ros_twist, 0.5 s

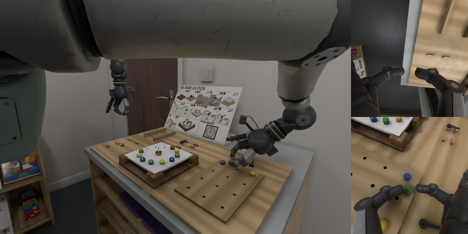R 591 -218 42, -27 67 -69, 87 47 11, 21, tips 0 -20 129, 23 101 130, 0 19 130, -23 102 129. L 485 324 126, 0 -1 -100, 7 -100 1, 18, tips 0 19 129, 23 -103 129, 0 -17 130, -23 -102 129. Base. Camera 93 -452 303, 69 69 -22, 71 -71 0

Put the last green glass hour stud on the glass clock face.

right_twist: {linear: {x: -0.001, y: 0.001, z: -0.007}, angular: {x: 0.00, y: 0.00, z: 0.00}}
right_gripper: {position: 0.021}
right_thumb: {thumb_x: 0.000, thumb_y: 0.000, thumb_z: 0.000}
right_index: {index_x: 0.000, index_y: 0.000, index_z: 0.000}
right_middle: {middle_x: 0.000, middle_y: 0.000, middle_z: 0.000}
right_ring: {ring_x: 0.000, ring_y: 0.000, ring_z: 0.000}
left_twist: {linear: {x: 0.000, y: 0.000, z: 0.000}, angular: {x: 0.00, y: 0.00, z: 0.00}}
left_gripper: {position: 0.018}
left_thumb: {thumb_x: 0.000, thumb_y: 0.000, thumb_z: 0.000}
left_index: {index_x: 0.000, index_y: 0.000, index_z: 0.000}
left_middle: {middle_x: 0.000, middle_y: 0.000, middle_z: 0.000}
left_ring: {ring_x: 0.000, ring_y: 0.000, ring_z: 0.000}
cmd_vel: {linear: {x: 0.000, y: 0.000}, angular: {z: 0.000}}
